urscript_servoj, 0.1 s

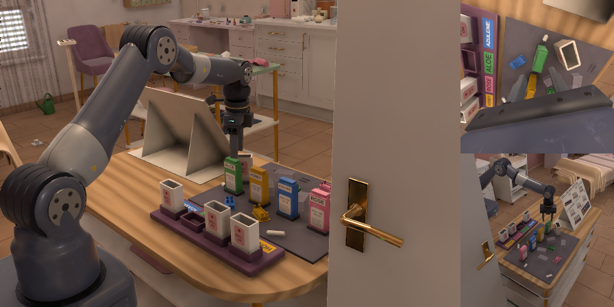R joints -7 60 45 2 76 -110, 667 83 148, -2 4 -100, 89 45 0, 48. Torso joints 543. Base. Camera -258 -742 647, 68 63 -38, 66 -75 -5
servoj([-0.1204, 1.0403, 0.7911, 0.0425, 1.3281, -1.9263])
rq_move(143)
set_torso([0.543])
set_base([0.000, 0.000, 0.0000])

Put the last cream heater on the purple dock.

servoj([-0.1544, 1.1866, 0.5181, 0.0209, 1.4386, -1.9856])
set_base([0.000, 0.000, 0.0001])
